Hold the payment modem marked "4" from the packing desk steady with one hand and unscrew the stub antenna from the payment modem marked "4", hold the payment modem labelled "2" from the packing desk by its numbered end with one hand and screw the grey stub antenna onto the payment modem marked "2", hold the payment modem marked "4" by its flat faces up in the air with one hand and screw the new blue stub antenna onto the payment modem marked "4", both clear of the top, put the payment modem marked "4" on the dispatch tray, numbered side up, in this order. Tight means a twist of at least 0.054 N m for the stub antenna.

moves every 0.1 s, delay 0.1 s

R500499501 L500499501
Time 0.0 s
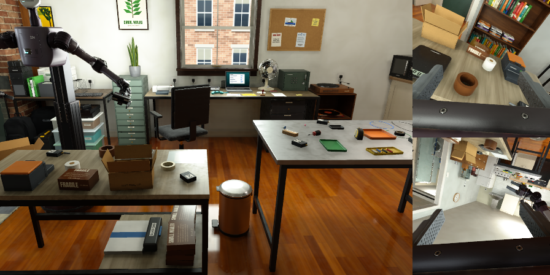C519 R161591729591515460533535588110e070522803 L352599713500516401406465494110e293549819

B500501499
B499505498
B497511496
B496517493
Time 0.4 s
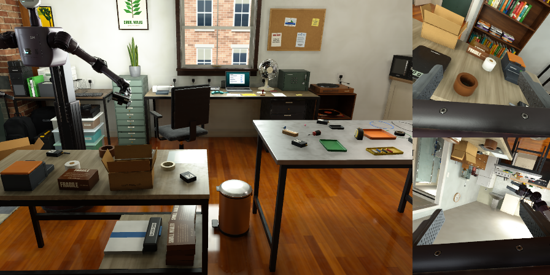C519 R161591729590515460533535588110e071522804 L353599713500517401406465495110e294549819

B495523491
B493528489
B492532487
R501500501 B492537485
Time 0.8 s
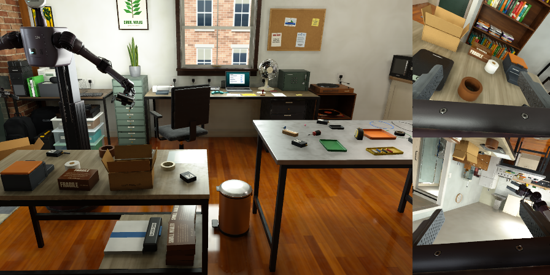C519 R169591730589515458535535587110e080522807 L360599709497517401406465497110e304549816

B491542483
B490546481
B489549480
B488552479
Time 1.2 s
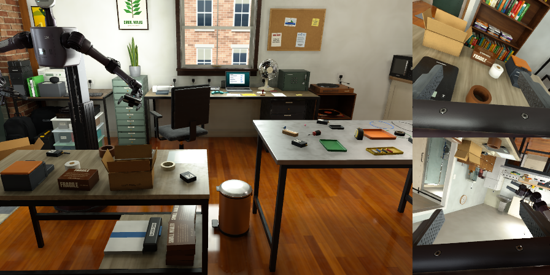C519 R183592730587515453540535585110e099522812 L373599699492517402406465502110e322549809

B488556477
B487559476
B487561475
B487562475
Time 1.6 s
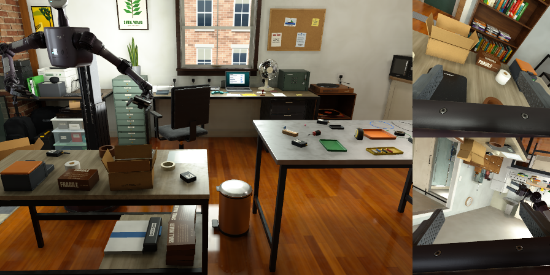C519 R205592730583515447546535582110e124522817 L392599684484517403407465509110e347549799

L500500501 B486563474
B486564474
B486564474
B486564474
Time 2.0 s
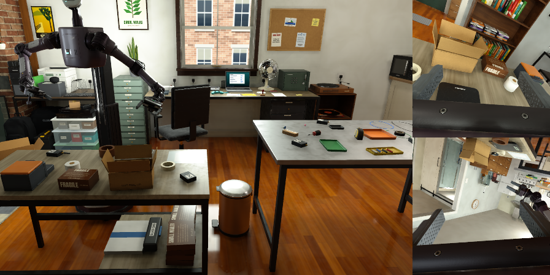C519 R227591727579515440553535578110e153522820 L410599667477516404408465516110e374549785

B486563474
B486562475
B487561476
B487558476
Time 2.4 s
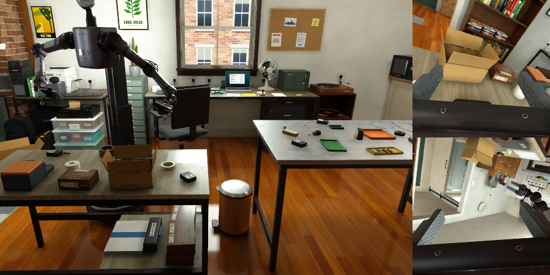C519 R249591723574515434558535573110e182522822 L426599648469517406409465524110e400549769

B488556477
B488553478
B489549480
B490545482
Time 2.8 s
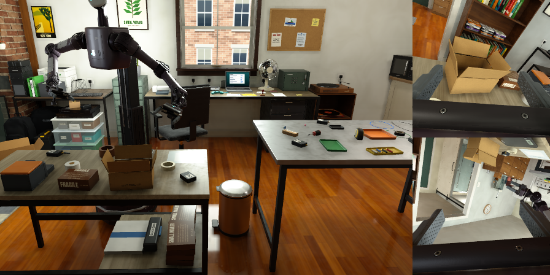C519 R268591718569515429563535569110e209522821 L439600631463517409411465530110e422549753

B491541484
B492537485
B493532486
B494527489
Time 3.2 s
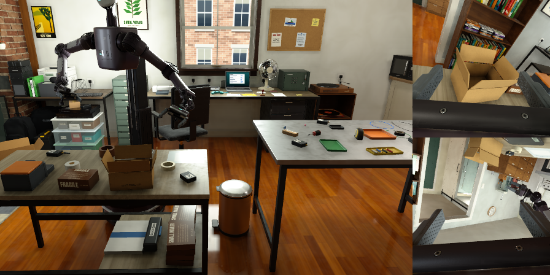C519 R281591714565515426567535566110e228522819 L448600618458517411413465534110e437549741

B495522491
B496517493
B497511496
B498505498
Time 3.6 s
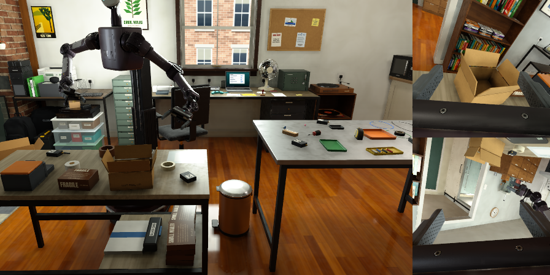C519 R287591711564515424568535564110e239522818 L452600612456517412414465536110e445549733

hold
hold
hold
hold
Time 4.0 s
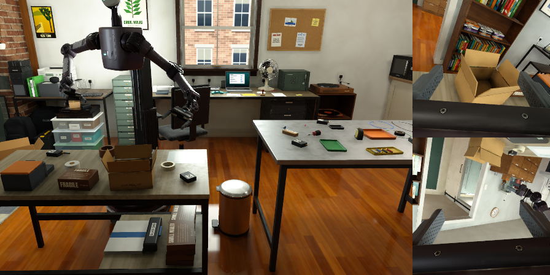C519 R287592711563515424569535564110e240522818 L452599611456517412414465537110e446549732

hold
hold
hold
hold
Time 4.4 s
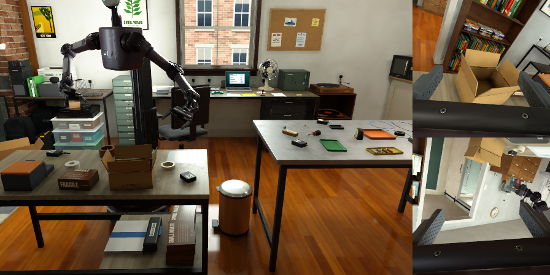C519 R288591711563515424568535564110e240522818 L452599611456517412414465537110e446549732

hold
R500501501 L500501501
R500506501e500507500 L500506501e500507500
R501513501e500514501 L500512501e500514501
R501518502e500519501 L501518502e500519501
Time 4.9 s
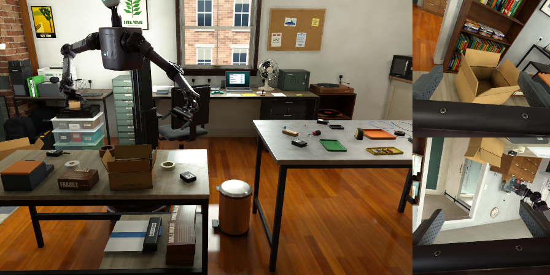C519 R288592711563515424568535564110e240524818 L452600611456517412414465537110e446551732

R500522502e500522499 L501522502e500521499
R500526501e500524497 L500525501e500522497
R500523501e500522498 L500523501e500521498
R500520501e500520500 L500520501e500520500
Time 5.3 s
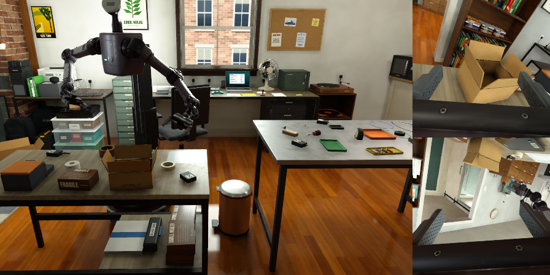C519 R288603711563515424568535564110e240533817 L452611611456516412414465537110e446560731

R500519501e500520500 L500519501e500520500
R501520501e500520500 L500519501e500520500
R500519501e500520500 L500519501e500520500
R500519501e500520500 L500519501e500520500
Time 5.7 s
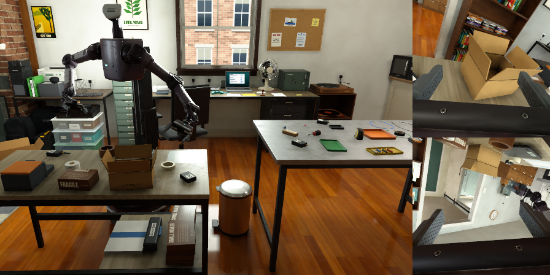C519 R288611711563515424568535564110e240542817 L452619611456517412414465537110e446568731

R500519501e500519500 L501519501e500520500
R500520501e500520500 L501519501e500520500
R500519501e500520501 L500518501e500520501
R501518502e500520501 L500518501e500520501
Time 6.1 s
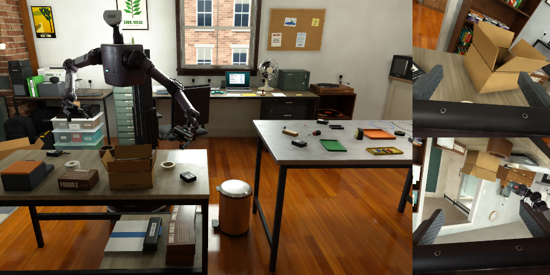C519 R288621711563515424569535564110e240551817 L452629611456517412414465537110e446577731

R501518502e500519501 L500518502e500520501
R500516501e500518502 L500516502e500519502
R500510501e500514502 L501510501e500516503
R500504501 L501504501
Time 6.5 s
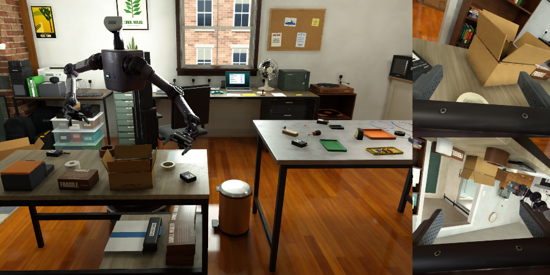C519 R288629711563515424569535564110e240559818 L452637611456517412414465537110e446586732

L500500501
hold
hold
hold
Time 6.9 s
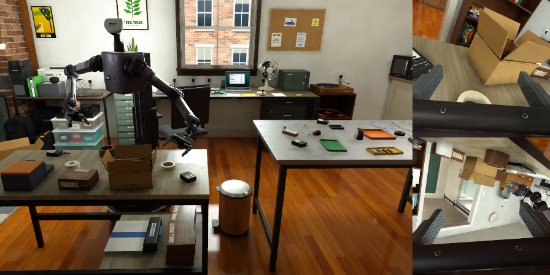C519 R288630711563515424569535564110e240561818 L452638611456517412414465537110e446588732

L491500503500501498465
L479500506501503496500
L464500510503506493500
L451500513503509490500
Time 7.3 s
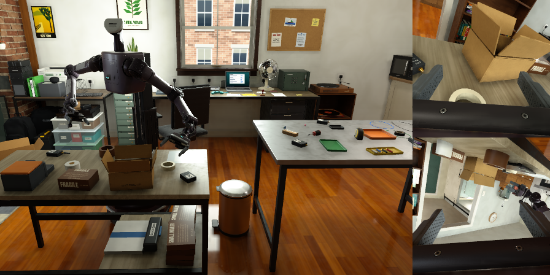C519 R288630711563515424568535564110e240561818 L446638613454520413413468539103e446588734

L443501515503510488500
L440501515503511488500e499493513
L440501515503511489500e500494509
L441501515503512489500e503494504
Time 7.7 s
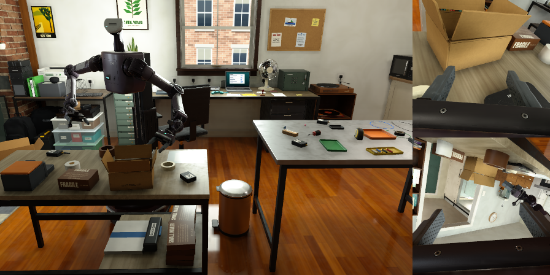C519 R288630711563515424569535564110e240561818 L421639618446532422416482551075e446584741

L441501516503512489500e504495500
L441500515503513489500e505497495
L441500515503513490500
L441501515502513490500
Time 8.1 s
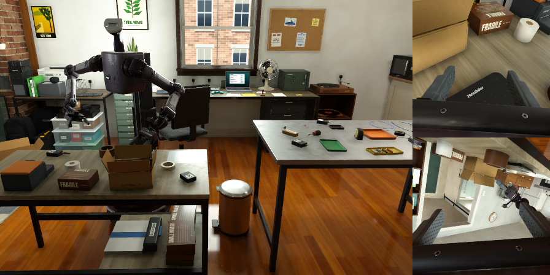C519 R288630711563515424569535564110e240561818 L397639624440544433423491563075e447583741

L441501516502513491500
L441500516502514491500
L441500515502514491500
L442500516502514492500e498514464
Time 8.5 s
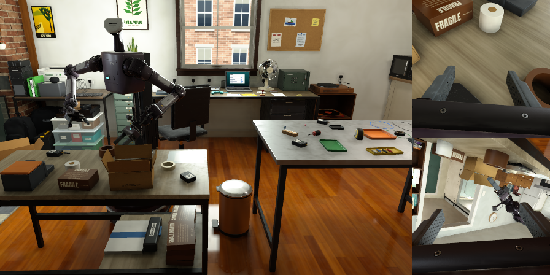C519 R288630711563515424569535564110e240561818 L368640632435556449439501579075e449584733

L442500516502514493500e493516459
L442499516502515493500e489517453
L442499516502515493500e483517448
L442500516502515493500e476518447
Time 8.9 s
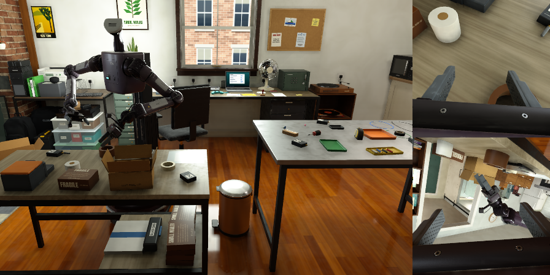C519 R288630711563515424569535564110e240561818 L342640639433565466458504591075e447591715

L443500516502515494500e468518448
L443499516502515495500e460518451
L443499516502516495500e451518456
L442498517502516496500e444517462
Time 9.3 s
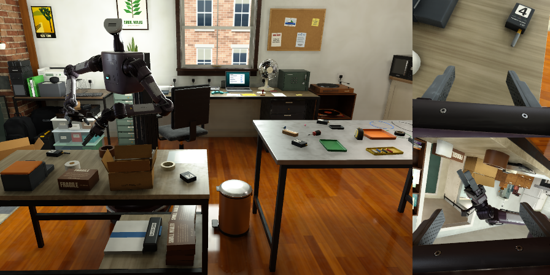C519 R288630711563515424569535564110e240561818 L319641645433572480477505597075e433599693

L442498517502516497500e439513467
L442498516502516497500e436508472
R501499501 L443500516502515497500e435503477
L446503516502514497500e439499483
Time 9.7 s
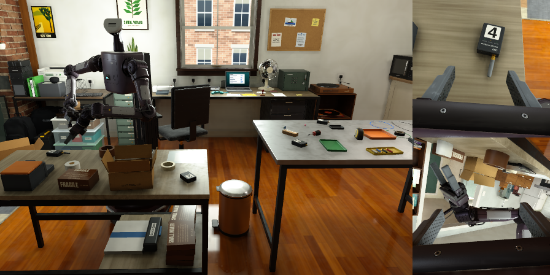C519 R288630711563515424569535564110e240561818 L290641652436576501504503600075e407604679

L453510513501511499500e449497490
L461516510501507500500e460497496
L474516507501504500500e474498500
L486512504e485499502
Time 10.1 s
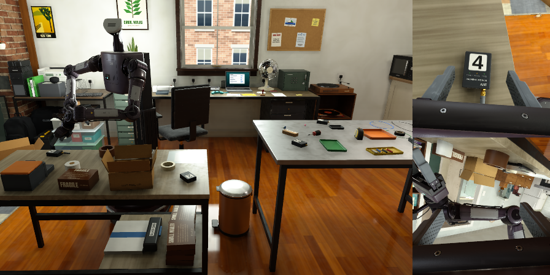C519 R287630711563515424569535564110e240561818 L270646658439578512519500598075e385604674

L496507501
hold
hold
hold
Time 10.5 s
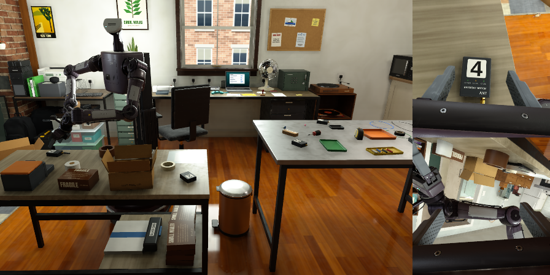C519 R288630711563515424569535564110e240561818 L268649658439578512519500598075e382603675

L501499500
hold
hold
L502498501
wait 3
L499505499
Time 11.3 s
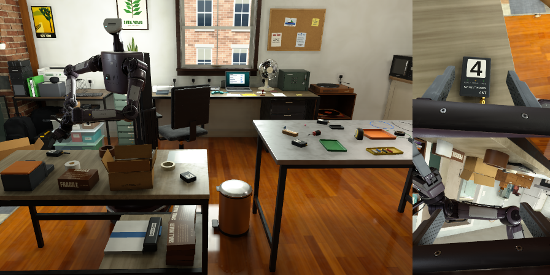C519 R288630711563515424569535564110e240561818 L268649658438578512519500598075e382604675

L496512497
L492518498500499500500
L489522499
L487522500
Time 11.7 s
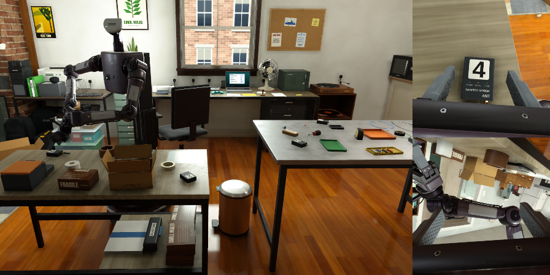C519 R288630711563515424569535564110e240561818 L266654657438578512518500598075e380603675

L488518502
L491512502e489496497
L495507502e493496495
L499503500e496497497
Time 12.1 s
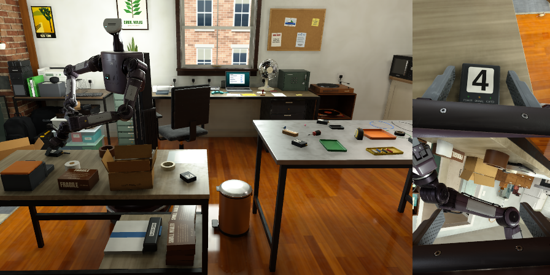C519 R287630711563515424569535564110e240561818 L260662658439578512518500598075e375603675

hold
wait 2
L501499501500500500460
L501499500500500500460
L501499500500500500460
